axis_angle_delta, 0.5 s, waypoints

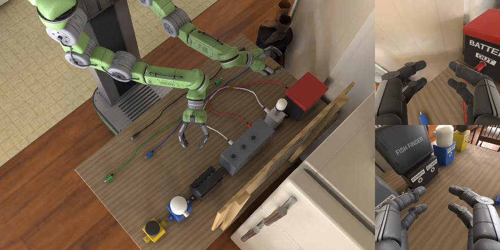R 631 -100 99, 55 -59 -59, -75 -66 -5, 40, tips 18 -28 147, 18 28 146, -18 28 147, -18 -28 146. L 607 412 119, 43 77 -47, 76 -59 -27, 40, tips 18 28 147, 18 -28 147, -18 -28 147, -18 28 147. Base. Camera 982 -426 1469, -29 25 -92, 68 74 -2

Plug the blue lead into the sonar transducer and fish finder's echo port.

right position: -8.7 -10.5 -0.7; rotation: -0.05 0.06 -1.00 32.5; gripper: 4.0; thumb: 0.0 0.0 0.0; index: 0.0 0.0 0.0; middle: 0.0 0.0 0.0; ring: 0.0 0.0 0.0
left position: -7.2 -2.5 -2.0; rotation: -0.26 -0.31 0.91 33.5; gripper: 4.0; thumb: 0.0 0.1 0.0; index: 0.0 -0.1 0.0; middle: 0.0 0.0 0.0; ring: 0.0 0.1 0.0
base: 0.0 0.0 0.0
